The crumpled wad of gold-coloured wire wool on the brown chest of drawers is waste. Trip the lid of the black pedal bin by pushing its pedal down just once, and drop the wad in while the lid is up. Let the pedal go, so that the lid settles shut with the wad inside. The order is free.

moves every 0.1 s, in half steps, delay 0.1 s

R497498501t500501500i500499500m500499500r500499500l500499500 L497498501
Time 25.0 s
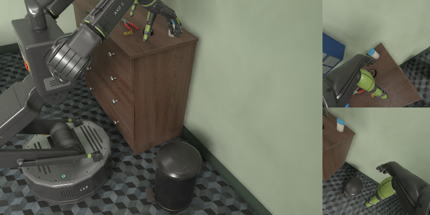C541 R505597462500600500583500556096t515488623i521606624m504606625r487607622l472604602e445591401 L484616560500600500417500444096t515512623i521394624m504394625r487393622l472396602e407594593

R494508500511512506500t500504501i500498501r500497500l500498501 L494494504498500499500
R485524499528530518500t500514503i500493502m500495500r500494500l500496502 L489488509
R477536500544538526500t500504501i500496501m500495500l500498501 L485482512496502499500
R473542504552536528500m501500500r500496500l500498501 L483480513494504498500
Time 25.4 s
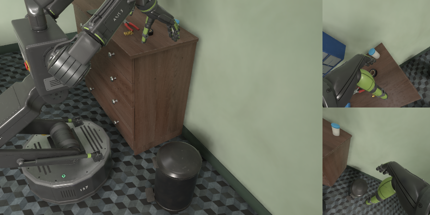C541 R503601462492599515590500544092t515495625i521601626m504603625r488602622l472602604e445595398 L482614561500600499417499445096t515512623i521394624m504394625r487393622l472396602e406594594

R473540516551528530500t500508501i500495501m500499500r500496500l500497502 L480478514495504496500
R473534529547518531500t500501500i500497500m500495500l500501500e527592477 L480478516497502497500
R474530540541510529500t500509501i500496501m500496500r500496500l500496502e520578486 L480478516497502497500
R474530559541496529500t500499499i500499499m500495500r500496500l500498501e519564494 L477476518495502496500
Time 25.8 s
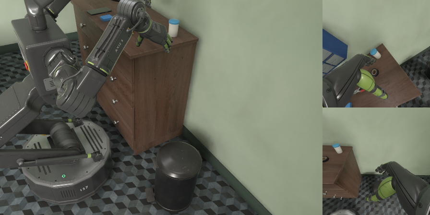C541 R496610469476580555596509528083t515500625i521596626m504599625r488597622l472600605e449619390 L478609564503600495415500447096t515512623i521394624m504394625r487393622l472396602e402593598

R471528579542478525500t500500499i500498499m500495500r500495500l501493503e516550497 L475472519495504496500
R470524600543462517500t500499499i500499499r500496500l500499501e532538511 L474470521495504496500
R471520615540450507500t500502499i500497499m500495500r500495500l501493503 L473470523496502494500
R472516626540444495500t500504500i500495500m500495500r500495500l500498501 L473470523496502494500
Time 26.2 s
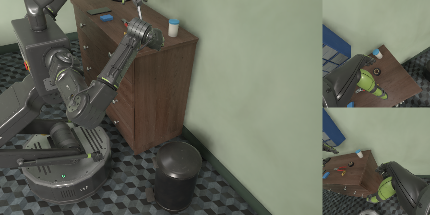C541 R490614487454558567586511550079t515500625i521594625m504594625r488593622l472596607e454627390 L473604568505600492414501449096t515512623i521394624m504394625r487393622l472396602e398593602

R469514633539442484500t500504500i500495500m500495500r500495500l500495502 L471468522496504494500
R467510634539444473500t500505500i500494500m500495500r500495500l500495501 L471468522498504493500
R466506636538450462500i500495500m500495500r500495500 L471468522498502493500
R464506636534454455500t500504500i500495500m500495500r500495500l500495500 L470468519498502493500
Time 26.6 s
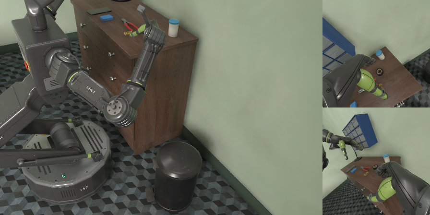C541 R482617515434549557556481581067t515505624i521588625m504588625r488586622l473588609e476642407 L468597572510599490413504451096t515512623i521394624m504394625r487393622l472396602e392593606

R462506635529456451500t500504500i500494500m500495500r500495500l500496500e571544657 L468468519498502493500
R462508635522456446500t500505500i500495500m500495500r500495500l500496500e555518662 L470468519500500494500
R462512635516458442500i500495500m500495500l500496500 L470468519502500494500
R461520633508458439500t500504500i500496500m500495500 L471470516502500494500
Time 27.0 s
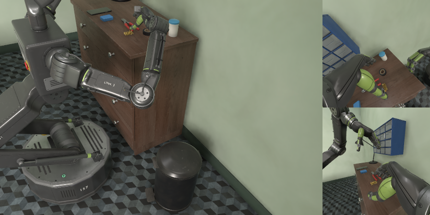C541 R475620545437564545512452587056t515510624i521581625m504582625r488580622l473583609e492652442 L462591576515598489413508451096t515512623i521394624m504394625r487393622l472396602e386592608

R462530631502460439500t500501500i500499500m499500500 L473472516502498494500
R461546626493460439500t500510499i500495499m500498499 L476474515503498497500
R462558618487460439500t500501500i500499500m500499500 L477474513505498498500
R468570601482462441500t500509499i500495500m500496500 L479476512504496499500
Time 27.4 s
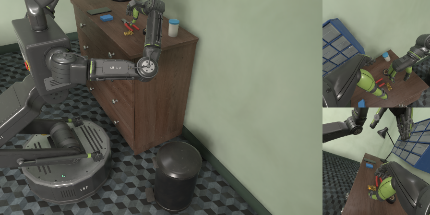C541 R467629572461588526463459583047t515516624i521577625m504579625r488579622l472581609e493644477 L457585580518598491414512451096t515512623i521394624m504394625r487393622l472396602e382591609

R472580583479464444500t500498501i500502501m500500501 L482478509504496499500e485484495
R478578564477468450500 L485482506504496499500e483482494
R483566545481474458500t500496500m500501500 L489486502504496501500e485486493
R491536520489486475500 L494492500
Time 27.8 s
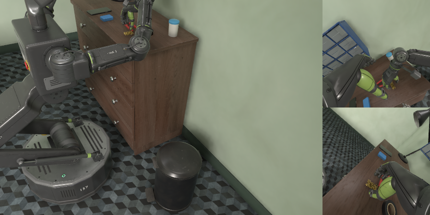C541 R462646589494600504432493573047t515516625i521578626m504578626r488579622l472581609e483634503 L453581583519598495416514448096t515512623i521394624m504394625r487393622l472396602e379588609

R499510504
hold
hold
hold
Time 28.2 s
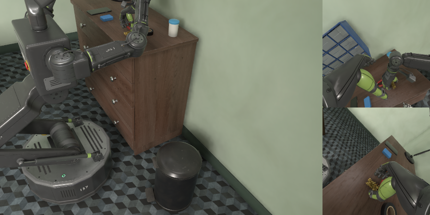C541 R462649590501600501429500570048t515515624i521578626m504578625r488579622l472581609e480632507 L453581583518598495416513448096t515512623i521394624m504394625r487393622l472396602e378587608

hold
R499496496 L498496495
R499496496
hold
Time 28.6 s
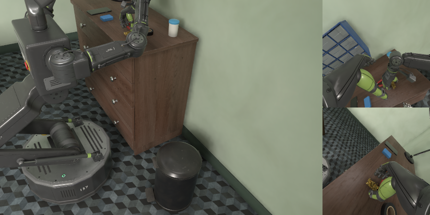C541 R462649590501600501429500570048t515515624i521578626m504578625r488579622l472581609e480632507 L452581583518598495416513448096t515512623i521394624m504394625r487393622l472396602e378587608

R499496497 L499496497
hold
hold
R498500499
R497504501
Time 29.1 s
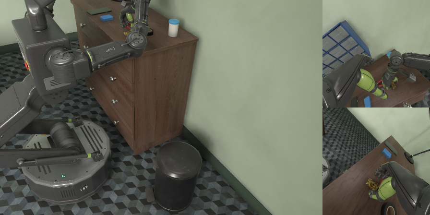C541 R462649590501600501429500570048t515515624i521578626m504578625r488579622l472581609e480632507 L452580583518598495416513448096t515512623i521394624m504394625r487393622l472396602e378586608

R497508501t500504501i500496500m500497500r500496500l500497500
R497510501t500506500m500498500
R498510499t500503500m500497500l500497500
R499510497t500507499i500496499m500497500
